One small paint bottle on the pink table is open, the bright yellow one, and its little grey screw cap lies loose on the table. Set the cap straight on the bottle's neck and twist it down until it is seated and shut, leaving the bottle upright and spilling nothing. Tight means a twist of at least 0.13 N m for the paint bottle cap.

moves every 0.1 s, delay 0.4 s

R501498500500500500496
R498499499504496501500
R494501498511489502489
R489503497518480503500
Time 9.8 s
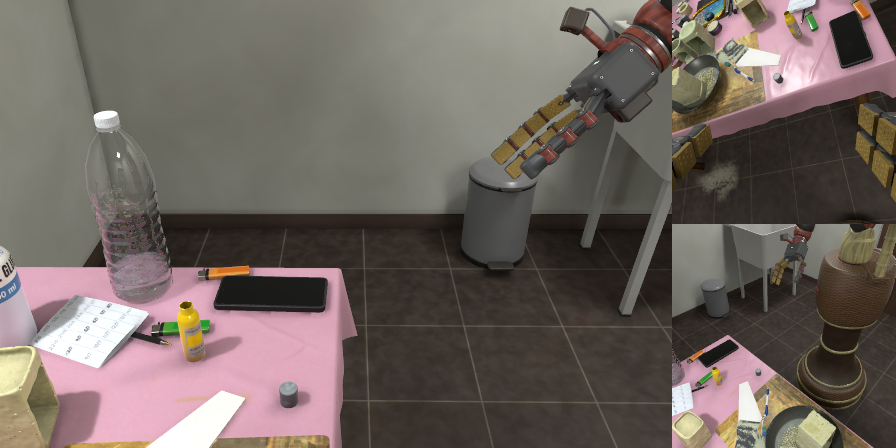C531 R550581414427565479510540591132e637441403

R484505496525473503484
R481506496528469504500
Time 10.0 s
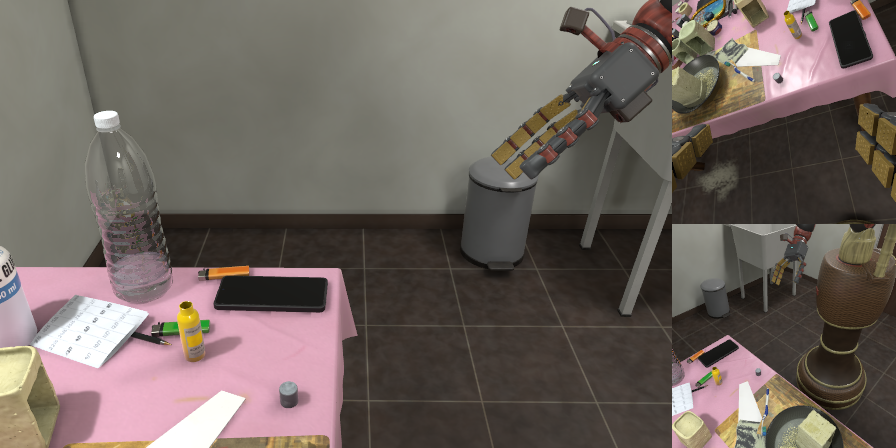C531 R550581414427565479510539591132e637441403

R481506495529467505491
R481506496528467506500
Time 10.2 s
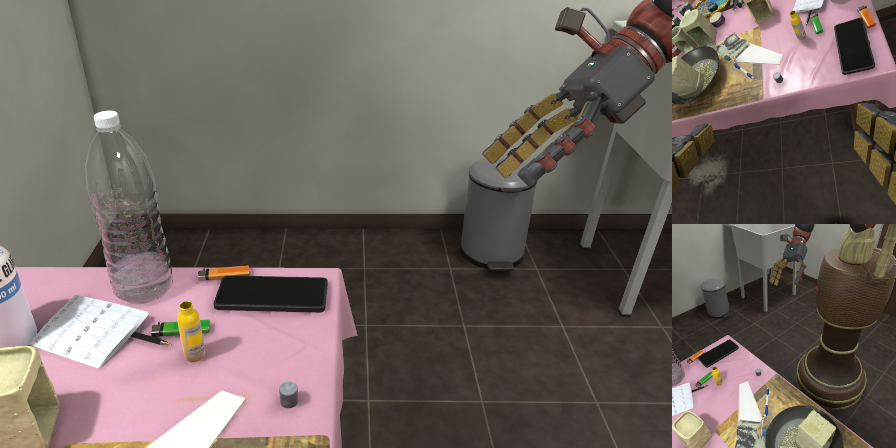C531 R548582413428566479500530595127e636442402

R481506495527466506488
R481506495526466506500
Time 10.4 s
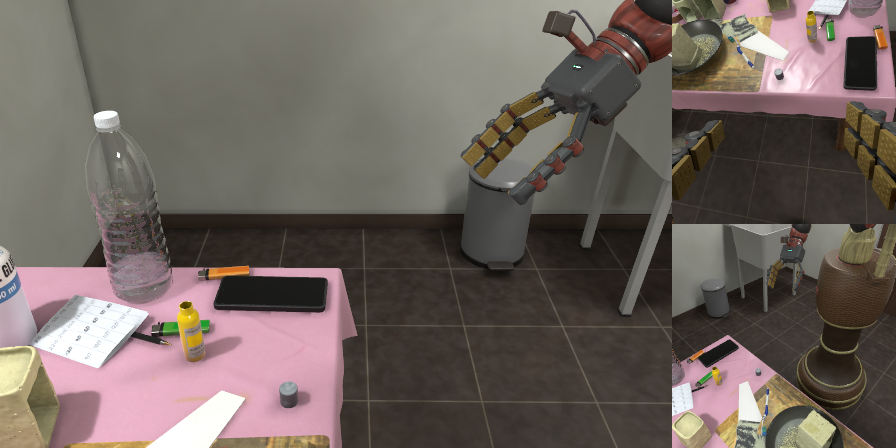C531 R544584412431569477479511597113e635444402

R481506496526466506488
R481506496525465507500
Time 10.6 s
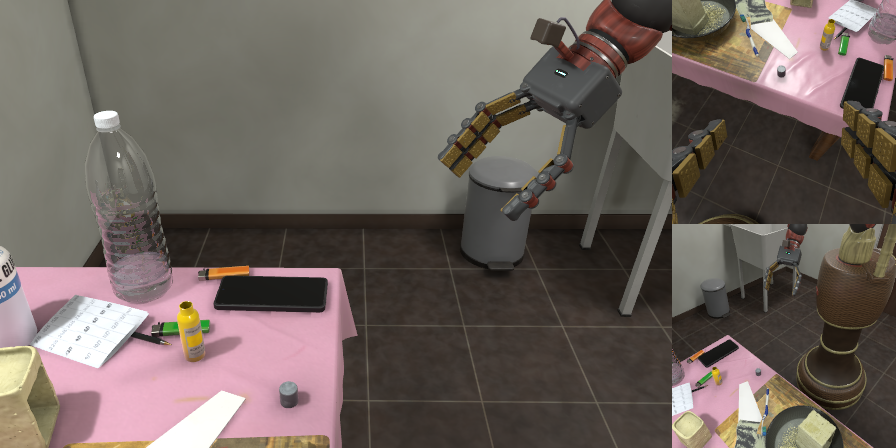C531 R540585411434571475456491589107e633446402

R481506495524464508489
R481508495523464508500
